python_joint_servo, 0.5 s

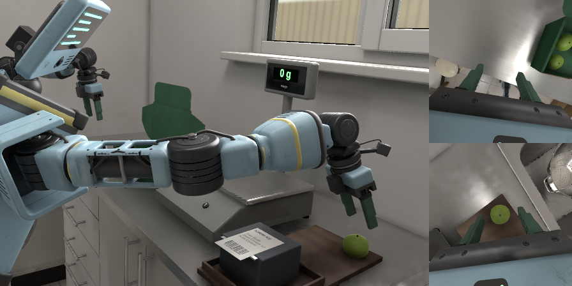R joints 136 65 -98 50 -100 79 -166, 574 -706 107, 29 -26 -92, -50 -86 9, 69. L joints 153 60 -99 116 -74 96 -125, 454 292 170, 17 0 -99, 0 -100 0, 69. Torso joints 380. Base. Camera -229 -1063 464, 67 70 -25, 73 -68 5
right.servo_j([2.372, 1.139, -1.715, 0.880, -1.737, 1.383, -2.899])
right.gripper.move(0.069)
left.servo_j([2.667, 1.052, -1.726, 2.016, -1.293, 1.672, -2.175])
left.gripper.move(0.069)
torso.move(0.380)
base.move(0.000, 0.000, 0.000)

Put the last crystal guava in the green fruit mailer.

right.servo_j([2.319, 1.157, -1.716, 0.910, -1.729, 1.330, -2.873])
left.servo_j([2.667, 1.051, -1.726, 2.016, -1.293, 1.672, -2.175])
